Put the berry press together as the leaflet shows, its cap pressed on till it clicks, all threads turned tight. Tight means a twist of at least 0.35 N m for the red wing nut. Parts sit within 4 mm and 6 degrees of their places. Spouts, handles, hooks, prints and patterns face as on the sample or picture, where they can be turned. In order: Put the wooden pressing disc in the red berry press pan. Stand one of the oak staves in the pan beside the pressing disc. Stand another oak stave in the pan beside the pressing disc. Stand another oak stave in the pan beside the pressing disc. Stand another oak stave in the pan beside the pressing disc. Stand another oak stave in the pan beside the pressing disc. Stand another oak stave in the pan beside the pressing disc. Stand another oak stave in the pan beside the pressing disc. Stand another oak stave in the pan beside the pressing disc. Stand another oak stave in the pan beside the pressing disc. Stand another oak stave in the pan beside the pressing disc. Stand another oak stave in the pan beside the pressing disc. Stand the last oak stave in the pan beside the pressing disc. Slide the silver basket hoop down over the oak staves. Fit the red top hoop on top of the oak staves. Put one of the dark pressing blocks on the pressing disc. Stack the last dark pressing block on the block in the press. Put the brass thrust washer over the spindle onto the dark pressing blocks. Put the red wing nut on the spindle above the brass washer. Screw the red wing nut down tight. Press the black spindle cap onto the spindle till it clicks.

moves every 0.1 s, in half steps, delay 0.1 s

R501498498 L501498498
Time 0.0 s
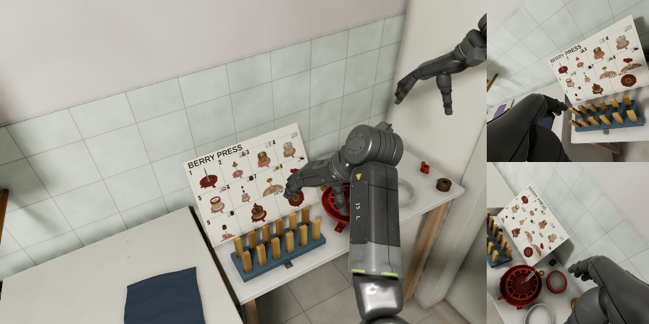C538 R603612438500600500424500565096t515488623i521606624m504606625r487607622l472604602e695584445 L530636386500600500576500435096t515512623i521394624m504394625r487393622l472396602e540627302

B502502499
B507509495
B514518489
B521527483
B528534478
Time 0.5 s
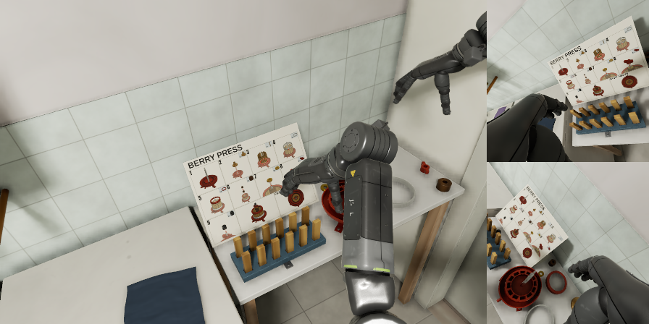C538 R599612438500600500426500567096t515488623i521606624m504606625r487607622l472604602e690584442 L525635388500600500575500433096t515512623i521394624m504394625r487393622l472396602e531627304

B533540475
B538546471
B541550468
B544552466
B545553466
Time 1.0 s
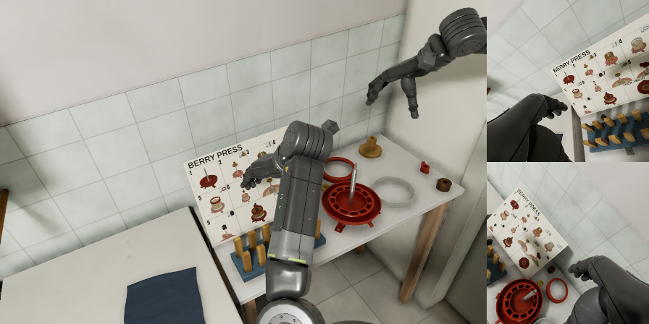C538 R580612439500600500433500574096t515488623i521606624m504606625r487607622l472604602e672585433 L500635397500600500567500426096t515512623i521394624m504394625r487393622l472396602e499627313

B544553466
B542551468
B539548470
B535543473
B530537476
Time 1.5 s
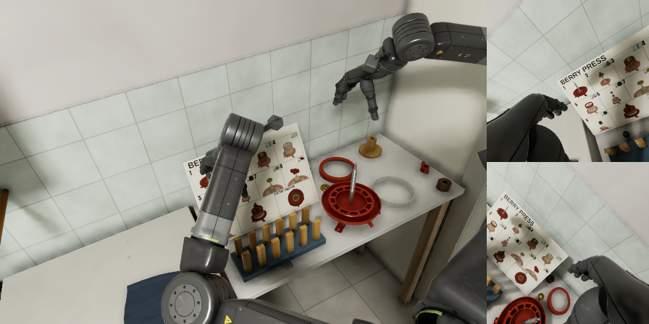C538 R559612443500600500442500581096t515488623i521606624m504606625r487607622l472604602e651584426 L475636410500600500558500419096t515512623i521394624m504394625r487393622l472396602e465627327

B524530481
B517522486
B510513492
hold
hold
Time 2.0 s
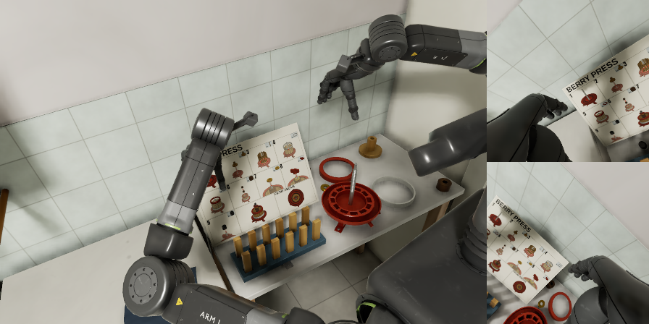C538 R551612445500600500446500584096t515488623i521606624m504606625r487607622l472604602e643585424 L467636416500600500554500416096t515512623i521394624m504394625r487393622l472396602e453627333

hold
hold
hold
hold
hold
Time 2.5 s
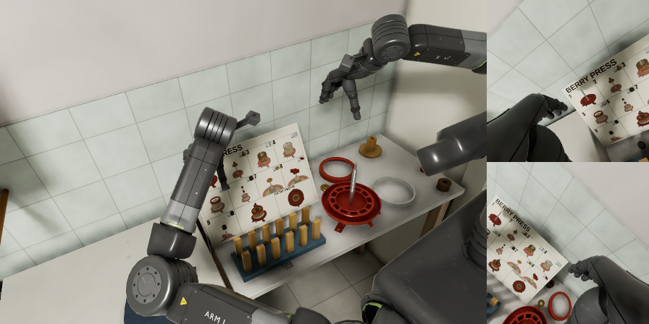C538 R552612445500600500446500584096t515488623i521606624m504606625r487607622l472604602e642584424 L467636416500600500554500416096t515512623i521394624m504394625r487393622l472396602e453627333

hold
hold
hold
hold
Rm500497500
Ri498500500m500480498r500487501l500497502
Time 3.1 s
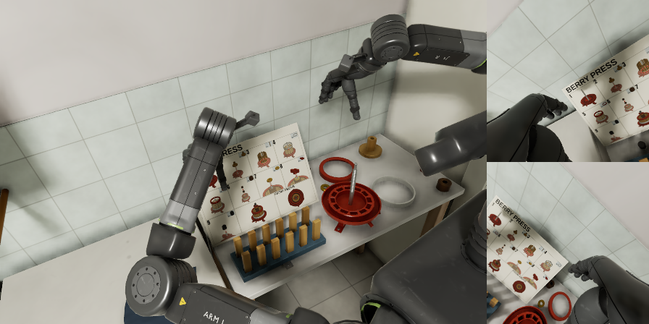C538 R552612445500600500446500584096t515488623i521606624m504606625r487607622l472604602e643584424 L467636416500600500554500416096t515512623i521394624m504394625r487393622l472396602e453627333

Ri496500500m501453483r500460494l502476507
Ri495500500m502444459r502439468l506444494
Rm502461454r503449451l507439465
Ri498500500m501485467r502476453l504462454
Rr501496474l501491465
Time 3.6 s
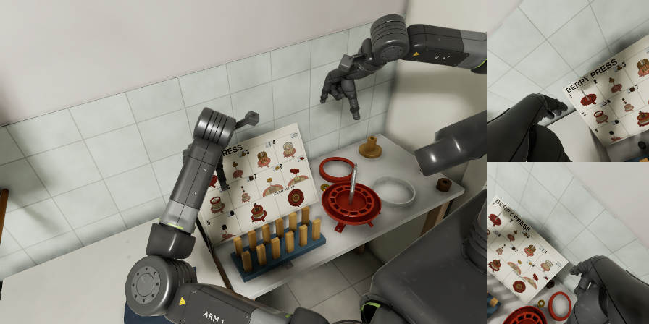C538 R552612445500600500446500584071t515488623i516604624m506544578r490540576l479537575e643584424 L467636416500600500554500416096t515512623i521394624m504394625r487393622l472396602e453627333

Rl500500488
Rr500500498l501500498
R499498497r500500499l501500498
R493500495497500503500
R485504490495500509500
R473506486490500515500
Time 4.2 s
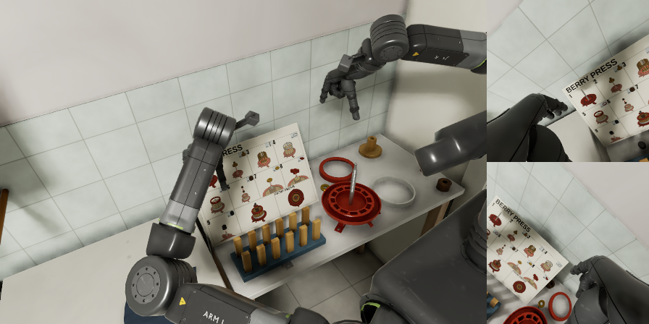C538 R551612444499600498446501584072t515488623i515605624m506544575r490540566l479538561e642585424 L467636416500600500554500416096t515512623i521394624m504394625r487393622l472396602e453627333

R464508482483500522500l500501499
R453510476478502526500
R447510471474502531500
R439508464467504537500e489536519
R434502460459504542500e488544521
